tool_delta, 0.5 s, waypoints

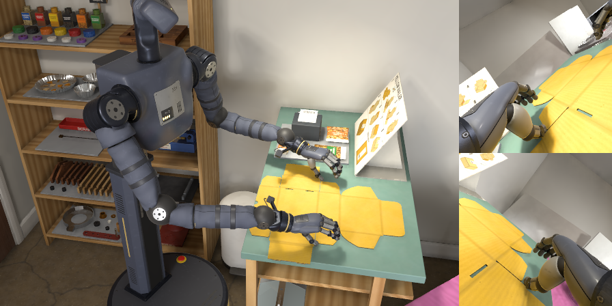R 280 1076 1182, 57 82 0, 82 -57 2, 56, tips 14 13 125, 21 84 125, 4 84 125, -12 85 122, -27 87 109. L 347 1076 1514, 47 82 -33, -67 58 47, 57, tips 13 -12 124, 21 -84 126, 4 -84 125, -12 -85 122, -27 -87 109. Base. Camera 1951, -1 54 84, 100 2 0

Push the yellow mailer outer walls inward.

R468474486500498505509t500491499m500500500r500500500l500500500 L555519489500508510509t505509500i500500500m500500500r500500500 B500500500
